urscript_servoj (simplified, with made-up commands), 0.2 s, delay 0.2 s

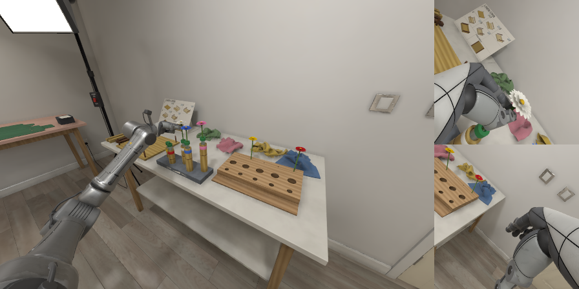R joints 13 106 31 111 -76 91 -148, 413 -381 371, 0 0 -100, 100 0 0, 104, tips 9 -10 133, 25 112 135, 7 113 135, -11 113 131. L joints 28 56 3 99 54 -50 94, 757 475 251, 64 -73 -23, -72 -68 13, 0, tips 17 -41 135, 18 -56 136, 7 -48 71, -11 -46 62. Torso joints 612. Base. Head 21 27. Camera 139 33 521, 83 32 -45, 36 -93 0
right: servoj([0.2280, 1.8517, 0.5415, 1.9356, -1.3261, 1.5856, -2.5876])
right: rq_move(0)
right: set_thumb([0.009, -0.010, 0.133])
right: set_index([0.025, 0.112, 0.135])
right: set_middle([0.007, 0.113, 0.135])
right: set_ring([-0.011, 0.113, 0.131])
left: servoj([0.4957, 0.9764, 0.0548, 1.7310, 0.9509, -0.8730, 1.6486])
left: rq_move(255)
left: set_thumb([0.017, -0.041, 0.135])
left: set_index([0.018, -0.056, 0.136])
left: set_middle([0.007, -0.048, 0.071])
left: set_ring([-0.011, -0.046, 0.062])
set_torso([0.612])
set_base([0.000, 0.000, 0.0000])
set_head([0.3644, 0.4664])

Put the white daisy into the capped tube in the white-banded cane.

right: servoj([0.2278, 1.8496, 0.5421, 1.9378, -1.3280, 1.5862, -2.5864])
left: servoj([0.4524, 0.9519, 0.0427, 1.7286, 0.9320, -0.8224, 1.6349])
left: set_thumb([0.017, -0.049, 0.132])
left: set_index([0.019, -0.051, 0.134])
left: set_middle([0.007, -0.048, 0.070])
